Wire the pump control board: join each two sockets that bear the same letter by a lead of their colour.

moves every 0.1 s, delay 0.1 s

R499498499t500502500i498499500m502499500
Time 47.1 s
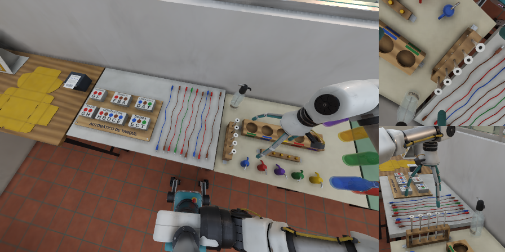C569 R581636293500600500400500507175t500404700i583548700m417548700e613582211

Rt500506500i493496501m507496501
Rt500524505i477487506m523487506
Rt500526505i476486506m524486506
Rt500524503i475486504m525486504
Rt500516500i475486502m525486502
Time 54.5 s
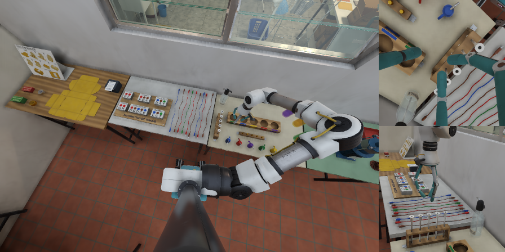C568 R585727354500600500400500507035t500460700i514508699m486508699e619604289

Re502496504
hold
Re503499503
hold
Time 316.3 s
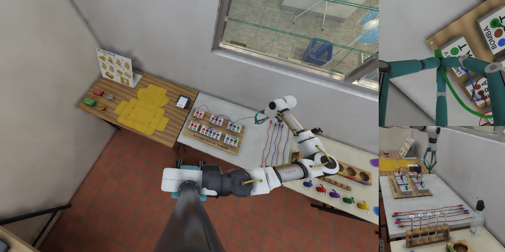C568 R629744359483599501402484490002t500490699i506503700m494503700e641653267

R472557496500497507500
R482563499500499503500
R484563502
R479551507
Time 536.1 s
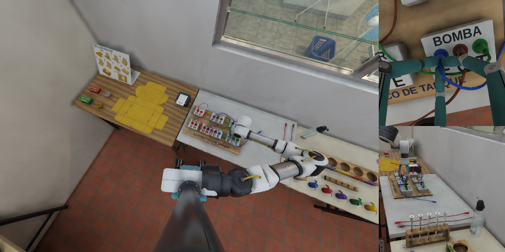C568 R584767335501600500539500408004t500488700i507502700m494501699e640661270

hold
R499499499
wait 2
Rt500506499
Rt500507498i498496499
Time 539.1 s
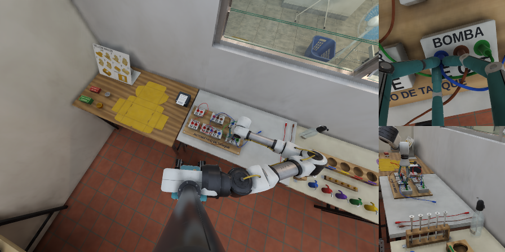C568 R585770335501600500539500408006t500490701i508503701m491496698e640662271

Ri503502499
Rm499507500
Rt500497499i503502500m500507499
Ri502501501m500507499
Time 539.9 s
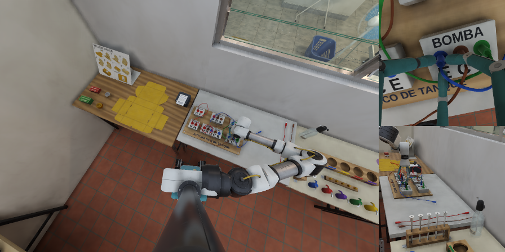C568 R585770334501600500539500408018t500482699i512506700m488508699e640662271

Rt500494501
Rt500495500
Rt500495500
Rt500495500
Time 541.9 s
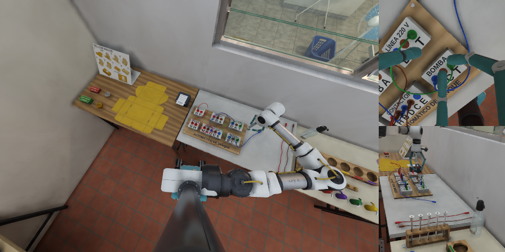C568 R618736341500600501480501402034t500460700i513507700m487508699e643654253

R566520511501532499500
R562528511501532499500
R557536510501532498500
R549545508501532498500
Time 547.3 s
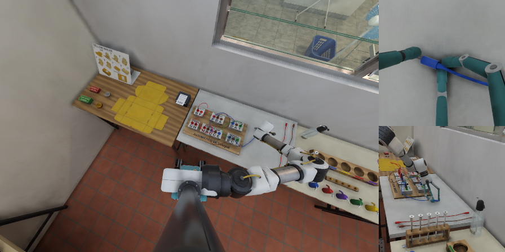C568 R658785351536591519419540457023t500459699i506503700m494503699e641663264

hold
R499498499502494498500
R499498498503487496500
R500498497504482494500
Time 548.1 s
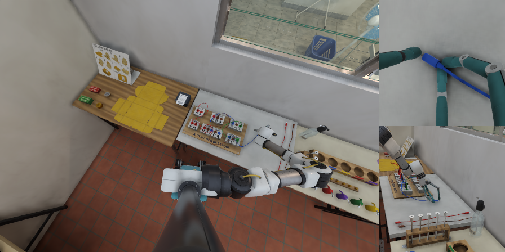C568 R658785351536587533436549441023t500459699i506503700m494503699e642663258

hold
hold
hold
R499498499
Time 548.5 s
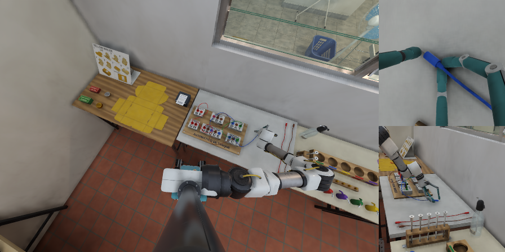C568 R658785352534586539443552436023t500459699i506503700m494503699e642662255

hold
Rt500503501
Rt500502501
Rt500502501
Rt500504501
hold
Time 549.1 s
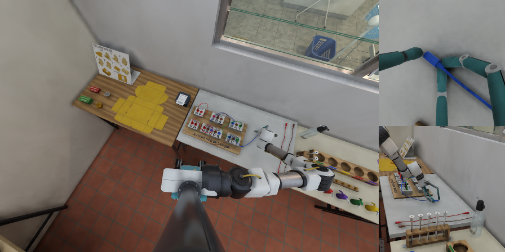C568 R658785352534585539443552436021t500462700i506503700m494503699e642662254

Rt500505500
Rt500505500
Rt500505500
Rt500505500
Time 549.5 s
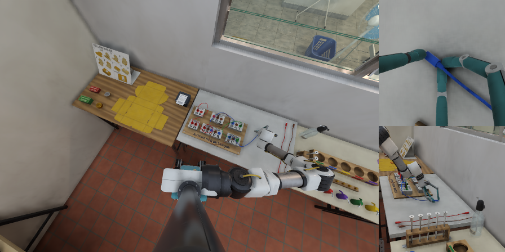C568 R658785352534586539443552436017t500468701i506503700m494503699e642662254

Rt500505500
Rt500505500
Rt500505500
Rt500506500
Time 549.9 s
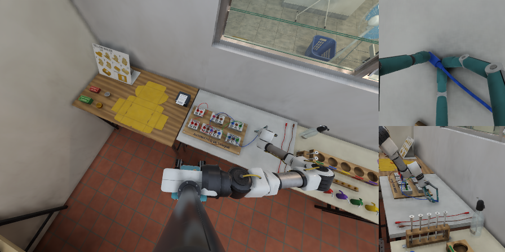C568 R658785352534585539443552436013t500475701i506503700m494503699e642662254

Rt500506499
Rt500506499i499500500
Rt500507499
R499498499500500499500t500507499i498499500m500498501
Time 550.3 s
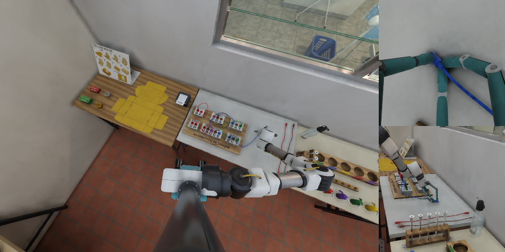C568 R658785352534585539443552436010t500480701i506504700m494504699e642662254

R499498499501500498500t500507498i497498499m500496500
R498498499503500497500t500508498i497496499m501494500
R498498498505500496500t500508498i498495498m502492498
R498499498505500495500i499494498m504492497
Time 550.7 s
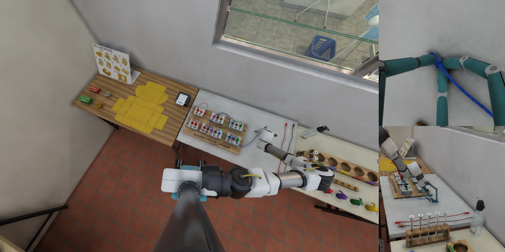C568 R658785352535584540444554437009t500483700i505505700m493505701e642662254

R498499497506500495500
R498499498506500495500
R498499498506500495500
R497498499506500495500
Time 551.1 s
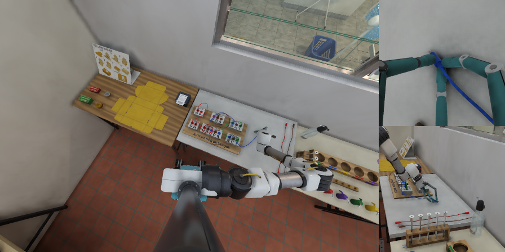C568 R658785351540580545447560440008t500483701i506503699m494503700e642663254

R497498498505500495500
R497498498505500495500
hold
hold
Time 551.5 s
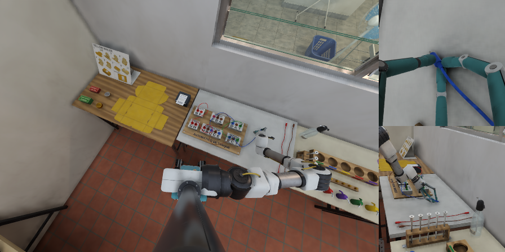C568 R658785352544575550451567444007t500483700i506502699m494503700e642664255

hold
R499498500
hold
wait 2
R499489499
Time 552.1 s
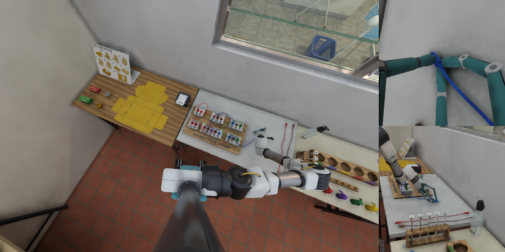C568 R658785352545573551452568445007t500483700i506502699m494503700e642665255

R499478499
R499461499
R499451499
R499459499
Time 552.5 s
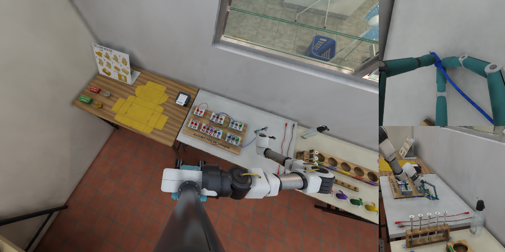C568 R658778351545573551452568445007t500483700i506502699m494503700e642662252

R498475499
hold
hold
hold
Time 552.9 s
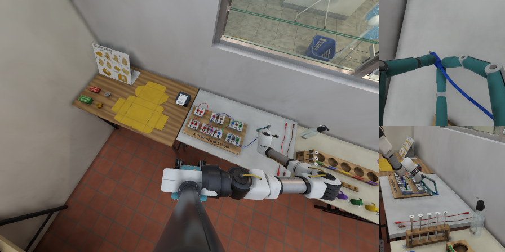C568 R658770351545573551452568445007t500483700i506502699m494503700e643659246

hold
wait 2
R499483499499499501500
R500467500497498503500
R502448500493495506500
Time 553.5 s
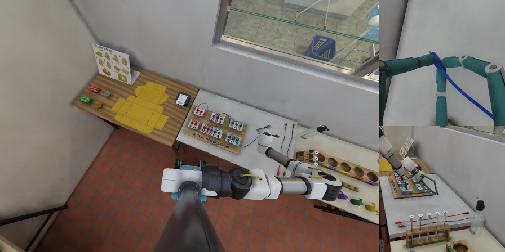C568 R658768351545574551452568444007t500483700i506502699m494503700e643658245

R501437500488493509500
R497429501484491512500
R489428502482489513500
R474432502481488514500
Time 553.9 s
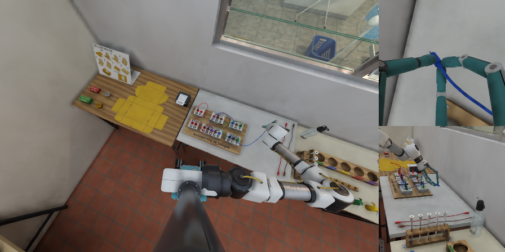C568 R659749352534584543450555433007t500483700i506502699m494503700e642652237

R460440502480487513500
R446453502479488513500
R437466502478488512500
R432479503478488511500
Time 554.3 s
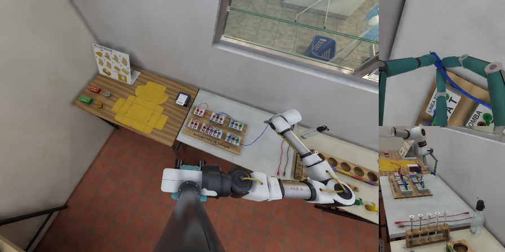C568 R645731352516595527454531417007t500483700i506502699m494503700e642651240

R430489504478488510500e500505557
R429495504477489509500e497504562
R428497505477489508500e493501566
R428498504477489507500e488503568
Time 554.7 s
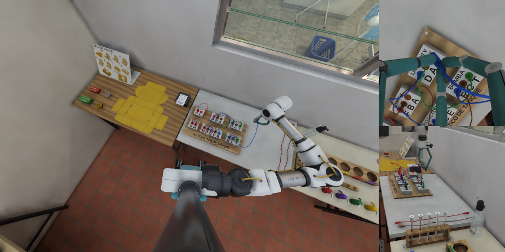C568 R622729351503600504463504407007t500483700i506502699m494503700e642654257

R428497504478489506500
R428498504477489506500
R427499505477490505500
R427503505477490505500
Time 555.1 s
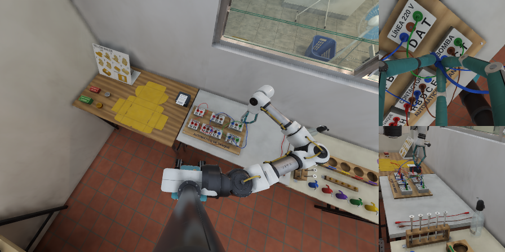C568 R598728351497597478476478405007t500483700i506502699m494503700e637655280

R429510504479490504500e463510567
R436524502484492503500e465514555
R446538501
R464552499496498501500
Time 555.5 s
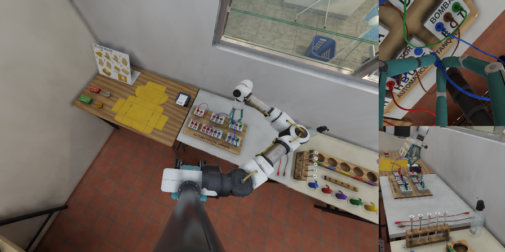C568 R576733351497590456487456411007t500483700i506502699m494503700e626658302

R479561498
R487563493
R487559487e494524502
R482542481e498518498
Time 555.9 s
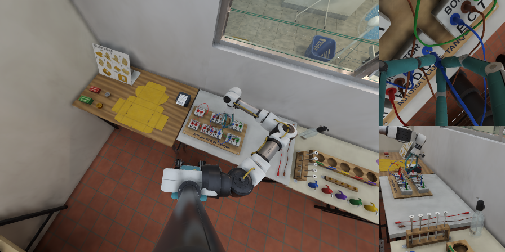C568 R569753349497589454488454412007t500483700i506502699m494503700e621667308

R479524477
R484510481
hold
R496500495
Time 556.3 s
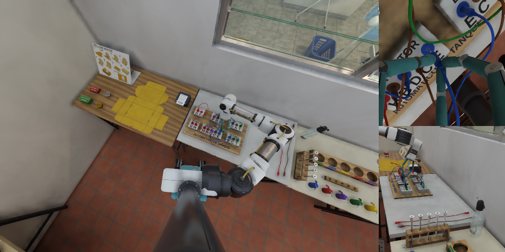C568 R564762343497589454488454412007t500483700i506502699m494503700e620671307

hold
hold
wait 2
R499500499
R499502500500500501500
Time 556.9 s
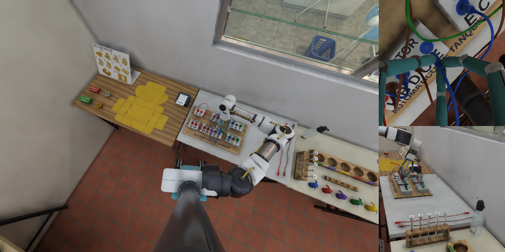C568 R563762343497589455488454412007t500483700i506502699m494503700e621671307

R499504500501500502500
R499505500
R500505499
R500504499
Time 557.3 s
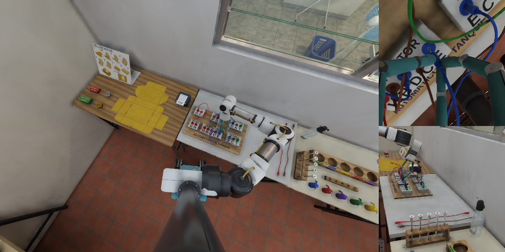C568 R563764343495589455489455411007t500483700i506502699m494503700e621672306

R499504498
R498503498
R497503497
R497502497
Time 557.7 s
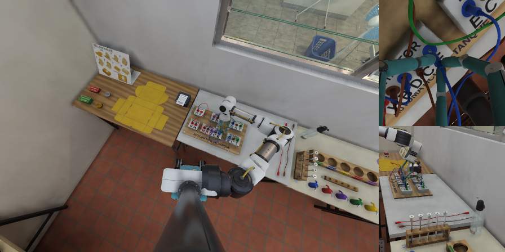C568 R563766343495589455489455411007t500483700i506502699m494503700e621673306

R498502498
R499502499
hold
hold
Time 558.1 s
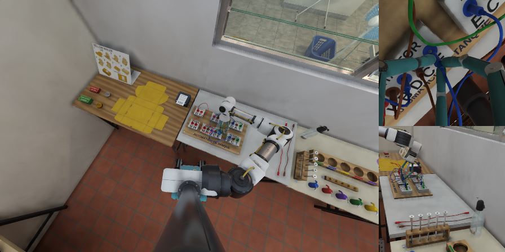C568 R563767343495589455489455411007t500483700i506502699m494503700e621674306

hold
R499498498507500499500
R499497497513500498500
R499496496518500498500
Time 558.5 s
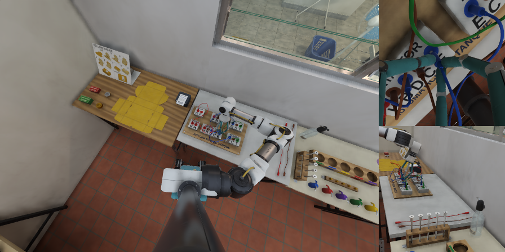C569 R563767343496591458489458410007t500483700i506502699m494503700e621674305

R498496495519500498500
R498497496518500498500
R498497496517500498500
R498497496517500498500
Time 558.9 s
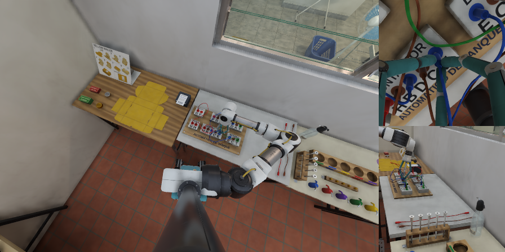C568 R563767343498597478488478403006t500484700i506502699m494502700e627672298

R498497496516500498500
R498498496514500499500
R498498496511500499500
R498498497507500499500
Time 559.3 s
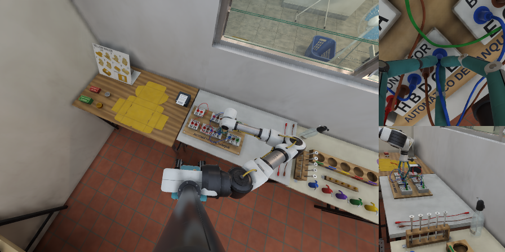C568 R563767343500600495488495401005t500486700i506501699m494501699e631672291

hold
hold
hold
hold
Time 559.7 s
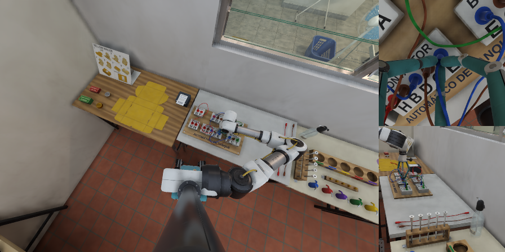C568 R563767343501600499488499401005t500486700i506501699m494501699e632672289

Rt500504500i498505501m502497499
Ri498506501m502498499
Rt500503500i498506501
Rt500505499i499501500m502499499
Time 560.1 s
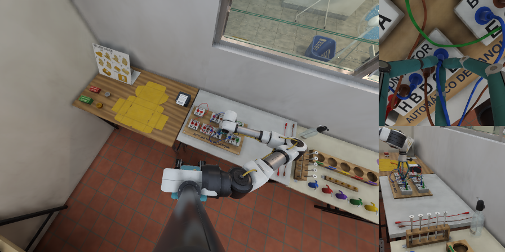C568 R562766343501600499488499401005t500487700i505506700m494502699e632672289

Rt500506499i500498500
Rt500507498i501497499m501499499
hold
hold
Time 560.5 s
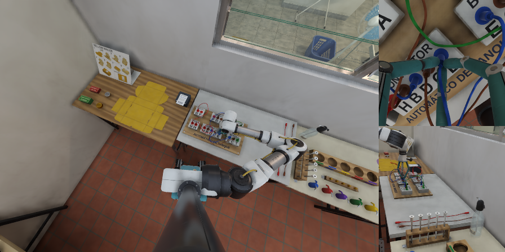C568 R562766343501600499488499401004t500490700i506506700m494504700e632672289

hold
R499502499
R498505499
R499507499t500506499i499497500
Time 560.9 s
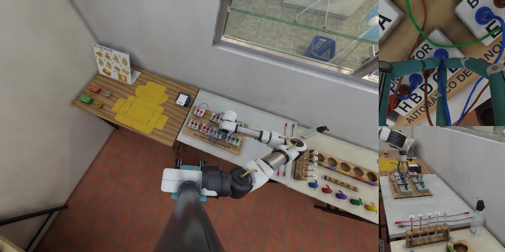C568 R563767343501600499488500401004t500491700i506506700m493504699e632672289

R499508498i499494500m501498500
R500509498t500507498i499492499m501499499
R500510497t500508497i498492499
R500512496i499495499
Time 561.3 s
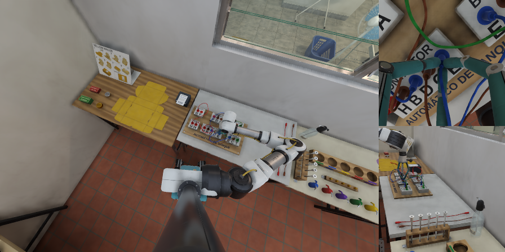C568 R563769344500600500488500401004t500492700i506505700m494505699e632673289

R500512496m501499500e500502498
R500510496e501500498
R500509496
R500504497
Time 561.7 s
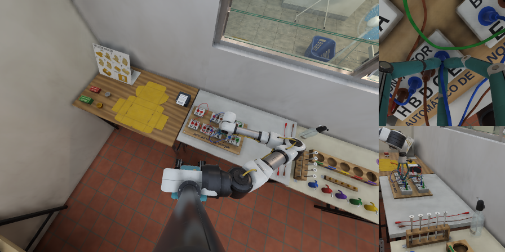C568 R563770344501600501488501401004t500492699i507506699m494506699e632674290

R499498498i499497500
R499498498
R499498498
Ri498496499
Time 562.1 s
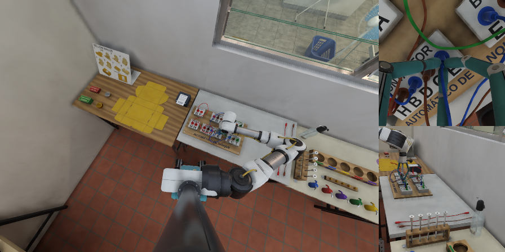C568 R563770344501600500488500401004t500492699i507506700m494506699e632673289

Rt500506498
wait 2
Rt500497499i503502500m497502499
Ri503502499
hold
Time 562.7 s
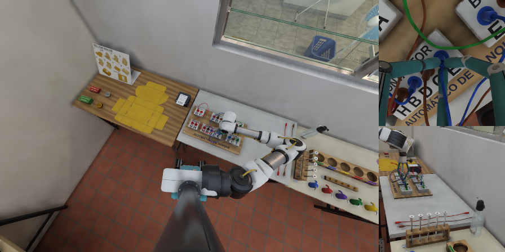C568 R563770343501600499488499401007t500490699i508506699m492506699e632673289

Rt500497499i503502500m495503501
Ri502501501m497502501
Rt500496500
Rt500493501i501500500m499499500
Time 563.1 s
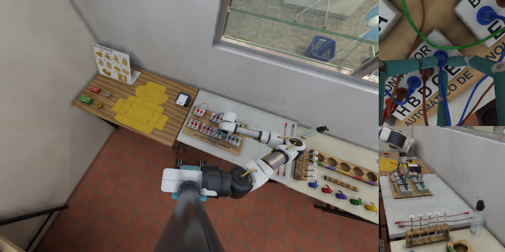C568 R563770343501600499488499401016t500487698i511508700m488509699e632673289

Rt500493501i501499500
Rt500493501
Rt500493501i501500500
Rt500493501i501500500
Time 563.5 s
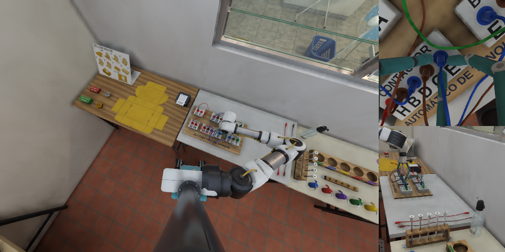C568 R563770343501600499488499401022t500478699i512508700m487508699e632673289

Rt500494501
Rt500494500
Rt500495500
R499491499t500495500
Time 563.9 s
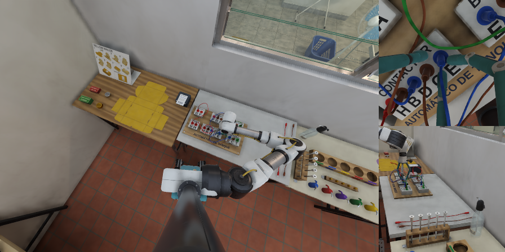C568 R563770343501600499488499401028t500469700i513508700m487508699e632673289

R499479499t500494500
R499462499t500494500
R499447499t500495500
R499436500
